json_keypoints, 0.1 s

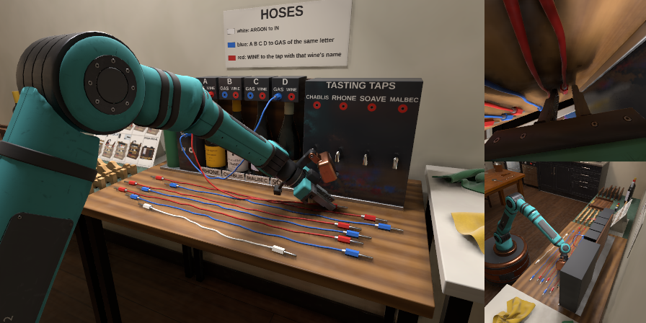R 935 -287 19, 31 -71 -63, 95 25 19, 26. Camera 99 -403 427, 86 41 -32, 42 -91 -3
{"arm": {"points": [897.8, -201.0, 93.9, 913.6, -292.4, 14.4, 957.3, -280.9, 23.1]}}

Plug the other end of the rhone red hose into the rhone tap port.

{"arm": {"points": [897.7, -201.0, 93.3, 925.7, -289.2, 16.2, 944.8, -284.1, 20.0]}}
